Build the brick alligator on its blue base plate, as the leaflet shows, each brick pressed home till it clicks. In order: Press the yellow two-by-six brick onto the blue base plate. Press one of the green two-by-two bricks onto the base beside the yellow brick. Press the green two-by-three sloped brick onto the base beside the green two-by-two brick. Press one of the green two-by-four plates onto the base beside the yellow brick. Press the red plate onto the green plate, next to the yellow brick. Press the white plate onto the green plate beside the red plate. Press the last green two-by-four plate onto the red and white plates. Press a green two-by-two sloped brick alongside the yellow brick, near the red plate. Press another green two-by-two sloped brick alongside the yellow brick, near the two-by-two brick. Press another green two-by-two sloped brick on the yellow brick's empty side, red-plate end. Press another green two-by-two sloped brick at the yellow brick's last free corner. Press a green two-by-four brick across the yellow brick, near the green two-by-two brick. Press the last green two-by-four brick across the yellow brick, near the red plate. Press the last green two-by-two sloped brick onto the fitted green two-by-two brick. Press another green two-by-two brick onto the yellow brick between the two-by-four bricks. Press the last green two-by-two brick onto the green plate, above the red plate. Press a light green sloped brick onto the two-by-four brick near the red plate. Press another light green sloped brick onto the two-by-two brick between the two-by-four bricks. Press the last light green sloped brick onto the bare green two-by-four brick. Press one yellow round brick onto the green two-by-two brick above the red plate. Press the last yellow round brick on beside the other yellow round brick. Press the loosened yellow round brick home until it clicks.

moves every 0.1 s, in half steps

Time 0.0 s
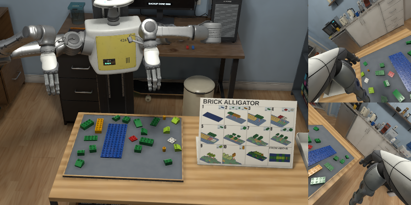C536 R390740612500600500520500402104t509490633i525612635m507613635r489613631e311728663 L496734611500600500480500598104t509510633i525388635m506387635r489387631e571704673

R501498502 L501498502
R501496502 L501496502
R501488502e503492497 L501490502e501492498
R501478502e501482496 L501480502e501482498
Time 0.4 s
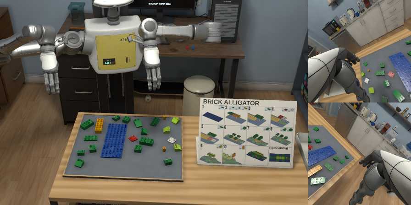C536 R390740612500600500520500402104t509490633i525612635m507613635r489613631e311727662 L496733611500600500480500598104t509510633i525388635m506387635r489387631e571703673

R501470504e501474496 L501470504e501474498
R501462504e501466496 L501462504e501468498
R501454502e503458497 L501454502e500460500
R501446502e506456493 L503446503e498456499
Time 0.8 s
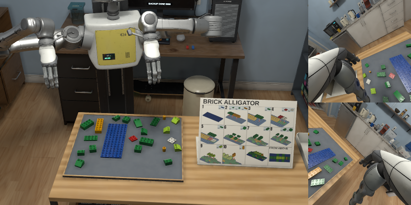C536 R390730612500600500520500402104t509490633i525612635m507613635r489613631e311719663 L496723611500600500480500598104t509510633i525388635m506387635r489387631e571695673

R501448502e504460493 L503448503e498458499
R501454502e503462495 L501456502e499462498
R501460502e503464497 L501460502e499464498
R501462502e503464497 L501462502e501464498
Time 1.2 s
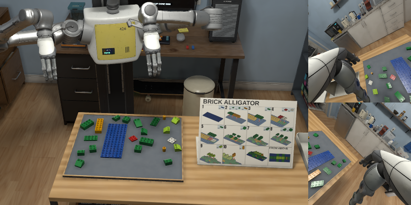C536 R389721612500600500520500402104t509490633i525612635m507613635r489613631e311710662 L496714611500600500480500598104t509510633i525388635m506387635r489387631e570686674

R501458502e501462496 L501460502e501462498
R503456503e503460497 L501456502e501460498
R503458505e503462497 L501458504e501462498
R501456504e503462497 L501458504e501462498
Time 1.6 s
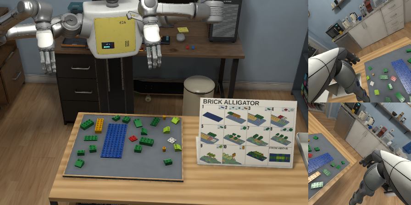C536 R390712612500600500520500402104t509490633i525612635m507613635r489613631e311701662 L496705611500600500480500598104t509510633i525388635m506387635r489387631e571677674

R501458502e501462496 L503458503e501462498
R501456502e503460497 L503456503e501460498
R501454502e503460497 L501456502e499460498
R501458502e503462497 L501458502e499462498
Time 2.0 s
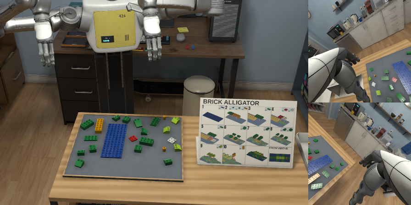C536 R390702612500600500520500402104t509490633i525612635m507613635r489613631e311692662 L496695611500600500480500598104t509510633i525388635m506387635r489387631e571668674

R501462502e501464496 L501460502e501464498
R501460502e501462496 L501460502e501464498
R501456504e503462497 L501458504e499462498
R501458504e503464495 L501458504e499464498
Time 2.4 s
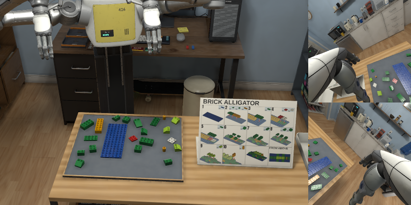C536 R389695612500600500520500402104t509490633i525612635m507613635r489613631e311683662 L496688611500600500480500598104t509510633i525388635m506387635r489387631e571659674

R503460503e503464495 L503460505e501464498
R503460503e503462497 L503460503e501464498
R501458502e503462497 L501460502e499464498
R501458504e503466497 L501460502e499464498
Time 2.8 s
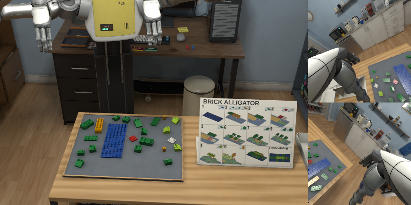C536 R390685612500600500520500402104t509490633i525612635m507613635r489613631e311674662 L496678611500600500480500598104t509510633i525388635m506387635r489387631e571651674

R501460504e503466495 L501460502e501464498
R501462502e501464496 L501462502e501464498
R501468502e500466500 L501470504e501468496
R501478504e500476500 L503478505e503478497
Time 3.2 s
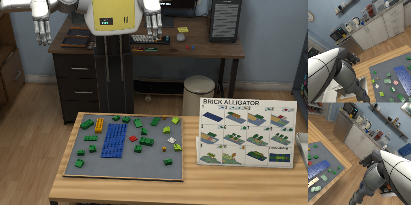C536 R389678612500600500520500402104t509490633i525612635m507613635r489613631e311666662 L496671611500600500480500598104t509510633i525388635m506387635r489387631e571643673

R501488504e501488496 L503488503e501490498
hold
hold
hold
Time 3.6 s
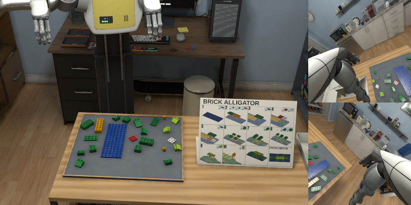C536 R389678612500600500520500402104t509490633i525612635m507613635r489613631e311665663 L496671610500600500480500598104t509510633i525388635m506387635r489387631e571641673

hold
hold
B502502501
B506510504
B513520508
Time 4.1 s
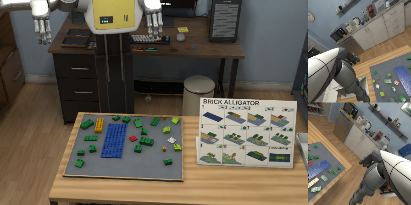C536 R391677612501600500520500402104t509490633i525612635m507613635r489613631e313665661 L498670611501600500480500598104t509510633i525388635m506387635r489387631e573641673

B520530512
B526539516
B530547519
B533551521
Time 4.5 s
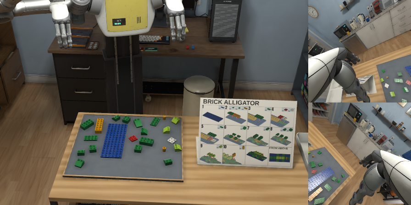C536 R416678602500600500525500403104t509490633i525612635m507613635r489613631e336665647 L524671605500600500475500597104t509510633i525388635m506387635r489387631e595641673

R500496506 L498496508 B534553522
B534553522
B533551521
B530547520
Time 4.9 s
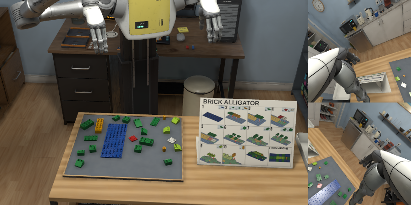C536 R452677591500600500531500405104t509490633i525612635m507613635r489613631e367665632 L558671602500600500469500595104t509510633i525388635m506387635r489387631e624641673

B526541517
B521533514
B515523510
B508512505
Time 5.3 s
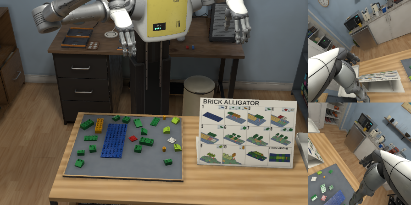C536 R476677585499600500535500406104t509490633i525612635m507613635r489613631e389665622 L582671600499600500465500594104t509510633i525388635m506387635r489387631e644641674

hold
hold
hold
hold
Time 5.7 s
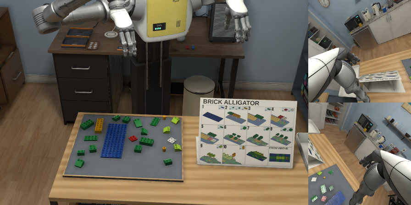C536 R475677585500600500535500406104t509490633i525612635m507613635r489613631e390665622 L581670601500600500465500594104t509510633i525388635m506387635r489387631e645641674

hold
hold
hold
hold
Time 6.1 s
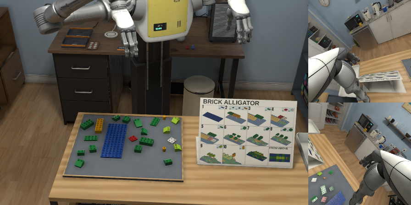C536 R476677584500600500535500406104t509490633i525612635m507613635r489613631e390665622 L582671600500600500465500594104t509510633i525388635m506387635r489387631e645641674

hold
hold
E492501
E469505
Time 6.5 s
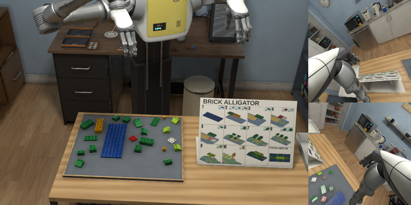C536 R475677585500600500535500406104t509490633i525612635m507613635r489613631e390665622 L581670600500600500465500594104t509510633i525388635m506387635r489387631e645641674

E437510
E404516
E380520
E371521
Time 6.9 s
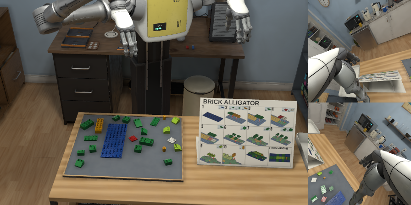C536 R476677585500600500535500406104t509490633i525612635m507613635r489613631e390665622 L581671600500600500465500594104t509510633i525388635m506387635r489387631e645641674

E378520
E401516
E436511
hold
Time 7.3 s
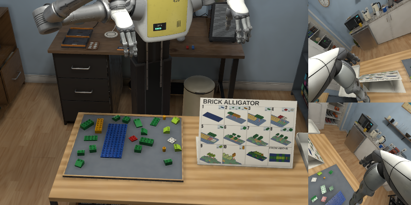C536 R476677585500600500535500406104t509490633i525612635m507613635r489613631e390665622 L581671600500600500465500594104t509510633i525388635m506387635r489387631e645641674

hold
hold
hold
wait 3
Ri499500500m500496500
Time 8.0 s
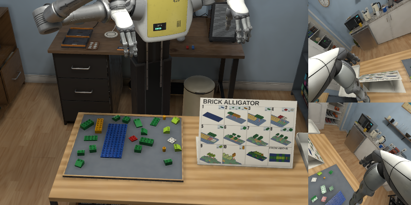C536 R476677585500600500535500406104t509490633i525612635m507613635r489613631e390665622 L581671600500600500465500594104t509510633i525388635m506387635r489387631e645641674

Ri497500500m499475496r499483501
Ri494500500m499446477r499454491
Ri493500499m500444458r500434460
Rm501465454r501451443
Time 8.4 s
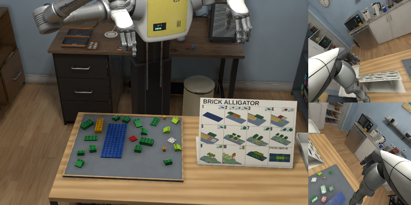C536 R476677585500600500535500406080t509490633i519612635m505560613r488564619e390665622 L581671600500600500465500594104t509510633i525388635m506387635r489387631e645641674

Rm501487473r502479453
Rm501497490r501498478
Rm500499494r500501493
hold
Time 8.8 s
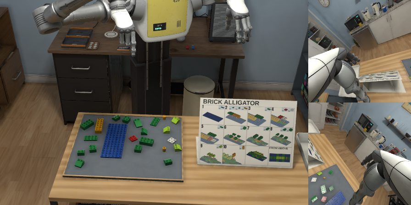C536 R476677585500600500535500406074t509490633i517612634m507547585r489543573e390665622 L581671600500600500465500594104t509510633i525388635m506387635r489387631e645641674

Rr500500499
R504500505502500499500
R511506510505498496500
R521514517511494490500e505508496
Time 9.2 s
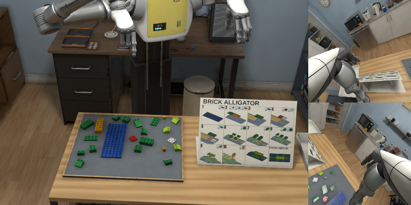C536 R477678585502600502536501407074t509490633i517612634m506547581r489543571e390665621 L581671600500600500465500594104t509510633i525388635m506387635r489387631e645641674

R532520525517492485500e503510496
R542526533524492480500e502518495
R551528542530492475500e506520493
R559526550538492469500e504524494
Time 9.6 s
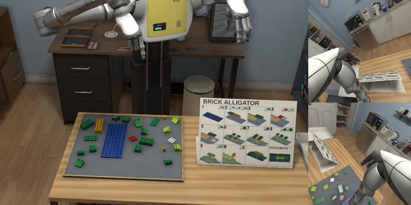C536 R486684592515597519542512410074t509490633i517612634m506547581r489543571e390668621 L581671600500600500465500594104t509510633i525388635m506387635r489387631e645641674

R566522555547494463500e504530494
R567514559556498458500e502536495
R568502556565504454500e503538496 Le498502496
R570488549574510450500e501540497
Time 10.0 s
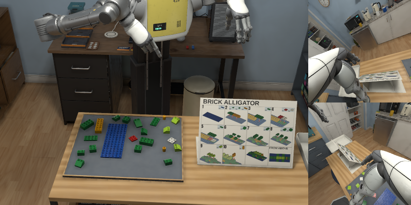C536 R501686605540574555550532420074t509490633i517612634m506547581r489543571e390674620 L581670600500600500465500594104t509510633i525388635m506387635r489387631e645641674

R566476533582518448500e500546500
R562466506591528448500e499550503
R553466471600538451500e498550505
R541478432609548455500e499554507
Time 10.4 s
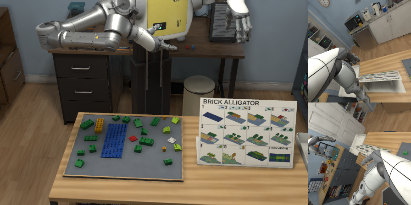C536 R516677607569509572554560441074t509490633i517612634m506547581r489543571e390683621 L581670600500600500465500594104t509510633i525388635m506387635r489387631e645641674

R527506392617558463500e500560509
R509546359624566468500e498560514
R488604338628574477500e496562520
R463670336634580488500e497560521
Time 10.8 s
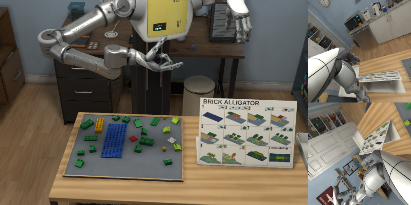C536 R519681581584451522553582478074t509490633i517612634m506547581r489543571e389695624 L581670600500600500465500594104t509510633i525388635m506387635r489387631e645641674

R436738355637584500500e495560527
R410796399638584510500e494558529
R390822454635586518500e498554528
R385800501625584527500e504544518
